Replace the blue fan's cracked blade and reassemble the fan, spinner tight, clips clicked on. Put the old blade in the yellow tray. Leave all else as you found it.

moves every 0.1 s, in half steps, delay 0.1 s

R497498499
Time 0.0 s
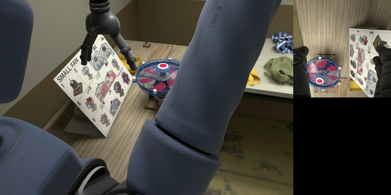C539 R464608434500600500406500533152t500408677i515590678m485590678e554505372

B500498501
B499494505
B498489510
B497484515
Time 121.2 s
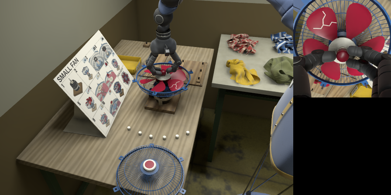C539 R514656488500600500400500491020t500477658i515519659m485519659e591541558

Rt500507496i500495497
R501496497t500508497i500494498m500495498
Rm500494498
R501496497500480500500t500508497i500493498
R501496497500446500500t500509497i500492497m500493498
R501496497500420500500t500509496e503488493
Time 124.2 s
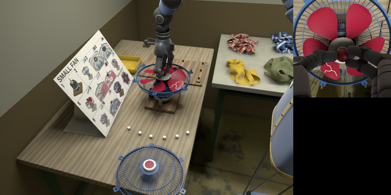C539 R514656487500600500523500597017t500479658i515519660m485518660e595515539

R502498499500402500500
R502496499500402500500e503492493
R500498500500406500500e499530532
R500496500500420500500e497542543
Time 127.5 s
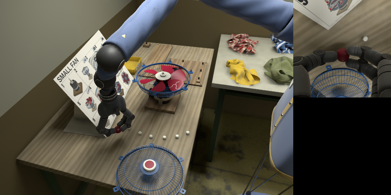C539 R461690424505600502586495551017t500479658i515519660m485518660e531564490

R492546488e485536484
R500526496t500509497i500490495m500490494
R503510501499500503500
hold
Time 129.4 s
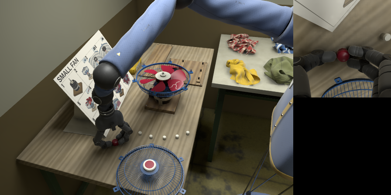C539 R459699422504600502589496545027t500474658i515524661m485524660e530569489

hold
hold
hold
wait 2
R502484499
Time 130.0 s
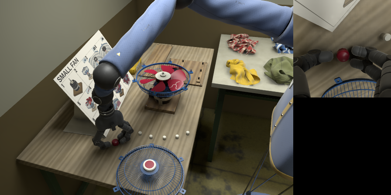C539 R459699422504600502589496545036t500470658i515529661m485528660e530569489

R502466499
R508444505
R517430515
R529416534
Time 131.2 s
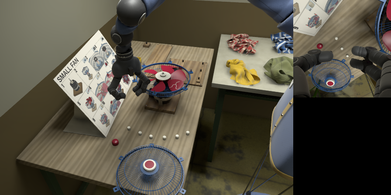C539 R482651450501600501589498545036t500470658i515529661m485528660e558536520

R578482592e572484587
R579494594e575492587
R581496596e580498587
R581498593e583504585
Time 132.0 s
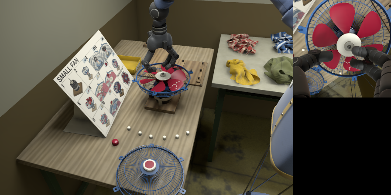C539 R513649486501600500589499546036t500470658i515529661m485528660e591535554

R507500507
hold
hold
R503512498
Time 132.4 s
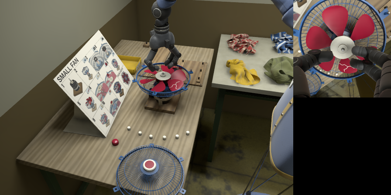C539 R513650488501600501589498546036t500470658i515529661m485528660e592535555

R503528498
R501536497
R501534497
R502526496e491514504
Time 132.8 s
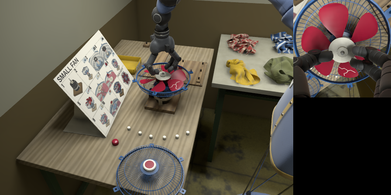C539 R513657488502600501589498545036t500470658i515529661m485528660e590539556

R502520496
hold
R502502496
hold
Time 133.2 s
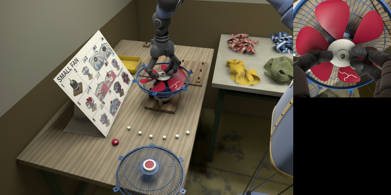C539 R514659488502600501589498546036t500470658i515529660m485528660e589540556

Ri500500499
R501498497
hold
hold
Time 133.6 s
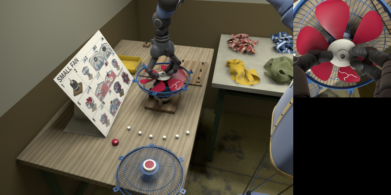C539 R514659488502600501589498546036t500470658i515529660m485528660e589540556

R500498496
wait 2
Rt500500501
Rm500501500
Rt500508500i500492500m500492500
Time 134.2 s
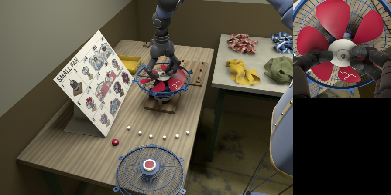C539 R513659487502600501589498546036t500470659i515529660m485528660e588540556

Rt500502499i500499500m500499500
Rt500505498i500497499m500496499
Rt500507497i500495498m500494498
Rt500508497i500493498m500493498
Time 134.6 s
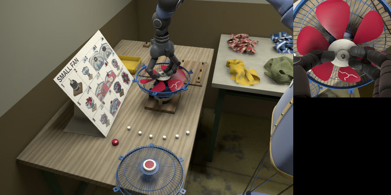C539 R513660487502600501589498546028t500475657i515525659m485525659e588540556

Rm500494498
Rt500495503i500500502m500502502
Rt500497502i500501501m500500501
R502492496t500501500i500498500m500497500
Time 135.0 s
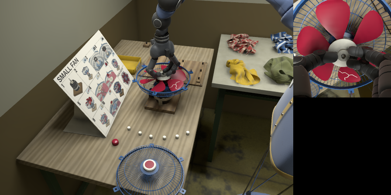C539 R513659487502600501589498546020t500478657i515521659m485521659e588540556

R501478497t500508497i500493498m500493498
R501466497t500509497m500493498
R501458497t500499502i500501501m500500501
R487458480500502500500t500502499i500498499m500498499
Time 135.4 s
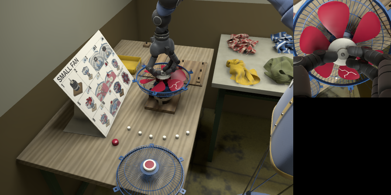C539 R514655487501600501589498546017t500480657i515520659m485519660e590537555

R463460453502504499500t500506497i500495498m500495497e465478456
R440472425502504499500t500508496i500494497m500494497e435482432
R422484405502504499500i500493497m500493497e417492423
R419496400500506500500t500509496e412504419
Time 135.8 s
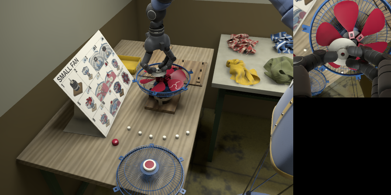C539 R504648476502600501590498543017t500480658i515519659m485519660e578533542

R416500399500506500500m500492497e414508415
R419506400499506503500e416516414
R419512400499506503500e420520413
R421526403499506503500t500507496i500494498m500494497
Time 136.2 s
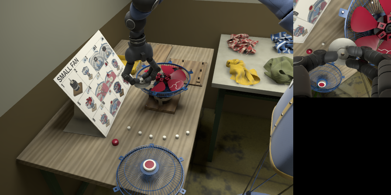C539 R486649455503600501592497539016t500480659i515519659m485518660e560535522

R423544407499506503500i500495498
R425556410499506503500t500506497i500496499m500495498
R428560411499504503500
R428560411499504503500t500505497i500497499
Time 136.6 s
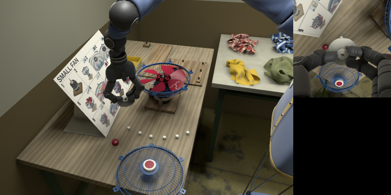C539 R469659436503600501594497535016t500480659i515519660m485519660e544545503

R425560410499506503500m500496498e440554399
R425560410500506504500t500504497e444556394
R428560411500504504500
R435572421500504504500
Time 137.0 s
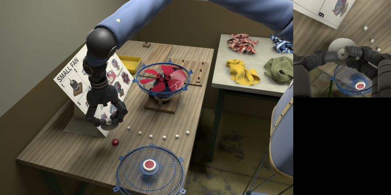C539 R453672417503600501595497532016t500480658i515519660m485519660e532556480

R446590435499504503500
R464596454t500505498
R478588474500502504500t500505497m500495498
R491566489
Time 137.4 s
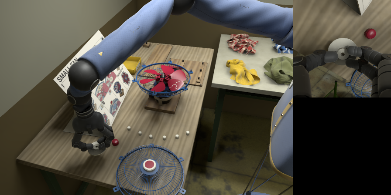C539 R443690404503600500595497530016t500480658i515519660m485519660e525572465

R497544499
R502522499
R503508501
R503504501500500500500t500506497i500495498m500493497
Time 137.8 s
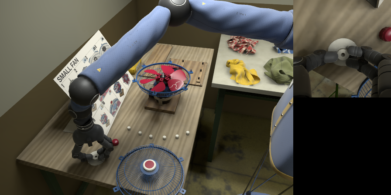C539 R442698403502600501596498529017t500480657i515520660m485519660e524576465

Rt500508497i500494498
Ri500493497m500492496
Rt500504498i500496498m500496498
Rt500499500i500499500m500499500
Rt500498500i500502500m500501500
Rt500497500i500503500m500503500
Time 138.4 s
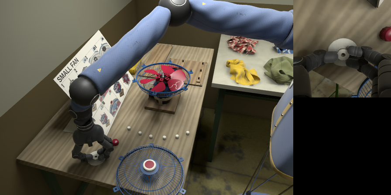C539 R442699403502600501596498529017t500480657i515520660m485519660e524576465

Rt500496500i500505500m500505500
Rt500495501i500505500m500507500
R503498501m500506500
Rt500497501i500503500m500505500
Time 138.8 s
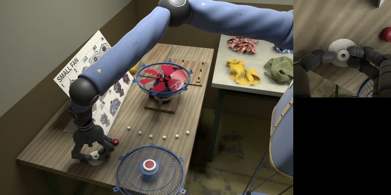C539 R442699404502600501596498529027t500475657i515525660m485524660e524576465

hold
Rm500501500
R502488499t500499501
R502470499m500499500
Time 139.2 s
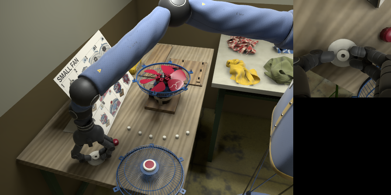C539 R442699404502600501596498529031t500473658i515526660m485527660e524576465

R509448506500506500500i500499500
R519428519500516500500
R532414532500526500500m500499500
R543404541498536501500e525444569
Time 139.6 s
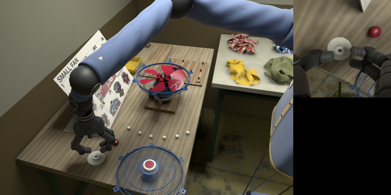C539 R445685407501600501598499519031t500472659i515526660m485526660e527568472

R551398550498544501500e534434575
R552396552499546498500e542422566
R555402553499548498500e550410556
R559410555499550498500e552420562
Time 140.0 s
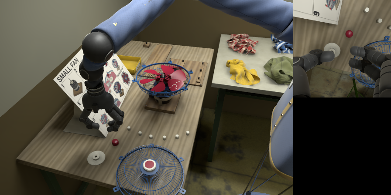C539 R456664418499600499599500485030t500473659i515526660m485526660e536550488

R570430564499558498500e550454585
R580454577498568497500e556462597
R586474585498576497500e560474604
R588478586498578497500e560492611
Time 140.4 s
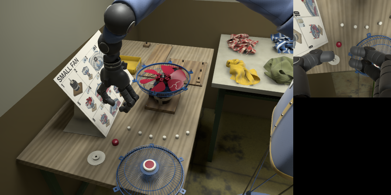C539 R472653433498600498581500441030t500473659i515526660m485526660e549540509

R590480585496576498500e564498611
R590480585496576498500e575480599
R589484583497576495500e577486593
R589488583497578495500e575506599
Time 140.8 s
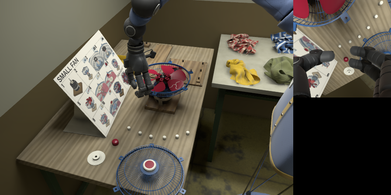C539 R491649452497600497537498407030t500473659i515526660m485526660e566536531

R587494584497578495500e577522601
R588498586497578495500e587508591
R586504582497576495500e593494578
R586510578495572496500e591504575
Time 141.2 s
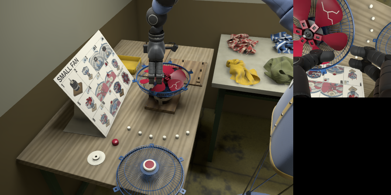C539 R510649470496600495480494402030t500473659i515526660m485526660e585537551

R572518563497560495500e572524568
R552522547498544497500e550530551
R529518527498526497500
hold
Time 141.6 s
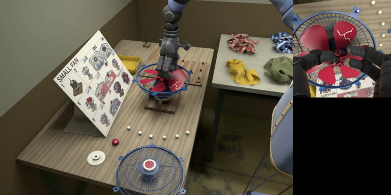C539 R521653481496600494449492415030t500473659i515526660m485526660e597542562

hold
R500496496502500499500
hold
hold
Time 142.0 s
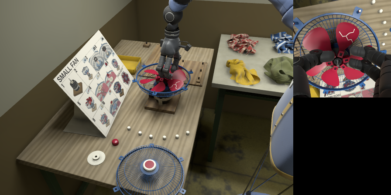C539 R521654481497600494448493415030t500473659i515526660m485526660e597542562

R502510499t500505500i500495500m500495500
R500524500
R499528498i500495500
R501524497t500503500i500496500m500496500
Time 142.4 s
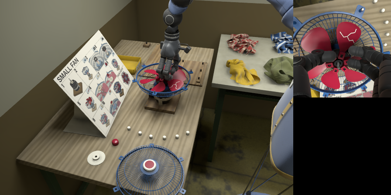C539 R521658481497600494448493415022t500477659i515521660m485521660e595544563

R501520497501498502500t500503500
R501514497t500500499i500499500m500499500
R502506496t500503498i500496499m500497499
Rt500506497i500494498m500494498
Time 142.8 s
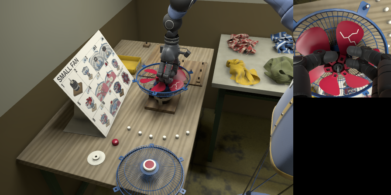C539 R521661481496600494449493415017t500479658i515518660m485519660e594546563

R501500497t500508496i500493497m500493497
Rt500499502i500502501m500501501
Rt500496503m500504502
Rt500497502i500502502m500502501
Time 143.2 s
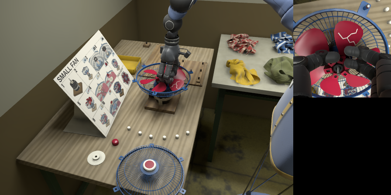C539 R521662481496600494449493415011t500482657i515516659m485517659e594547563

Rt500502499i500497499m500498499
Rt500506497i500493498m500494498
Rt500508496i500492497m500492497
hold
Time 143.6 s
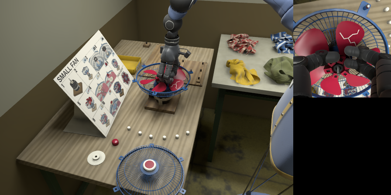C539 R521662481496600494449493415006t500484657i515511658m485516659e594547563

Rt500504499i500498500m500495499
Rt500504499m500494498
Rt500505498i500499500m500493497
Rm500492497
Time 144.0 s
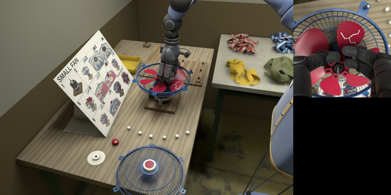C539 R521661481496600494449493415005t500485657i515509658m485516660e594547563

Rt500506498
R501496497i500498500
R501490497t500506497m500491496
R501484497e506490498
R501480497t500505497m500491496
